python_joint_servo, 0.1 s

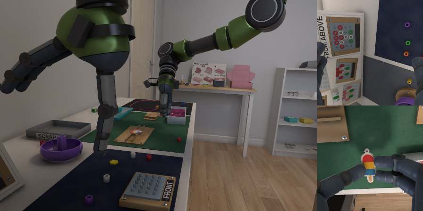R joints 19 -2 76 37 -92 62, 402 -262 44, 0 1 -100, 7 -100 -1, 11, tips 0 -14 130, 12 14 131, -12 14 131. L joints 8 -9 105 -1 -105 -8, 451 266 162, 50 0 -87, -87 0 -50, 126, tips 0 75 145, 12 -74 147, -12 -74 147. Torso joints 832. Base. Camera 257 520 233, 21 -96 -19, -97 -22 4
right.servo_j([0.337, -0.035, 1.334, 0.642, -1.609, 1.084])
right.gripper.move(0.011)
right.move_thumb(0.000, -0.014, 0.130)
right.move_index(0.012, 0.014, 0.131)
right.move_middle(-0.012, 0.014, 0.131)
left.servo_j([0.139, -0.159, 1.827, -0.026, -1.841, -0.145])
left.gripper.move(0.126)
left.move_thumb(0.000, 0.075, 0.145)
left.move_index(0.012, -0.074, 0.147)
left.move_middle(-0.012, -0.074, 0.147)
torso.move(0.832)
base.move(0.000, 0.000, 0.000)

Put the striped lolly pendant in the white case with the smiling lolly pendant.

right.servo_j([0.511, -0.024, 1.333, 0.559, -1.721, 0.943])
right.gripper.move(0.000)
right.move_thumb(0.000, -0.010, 0.128)
right.move_index(0.012, 0.011, 0.130)
right.move_middle(-0.012, 0.010, 0.129)
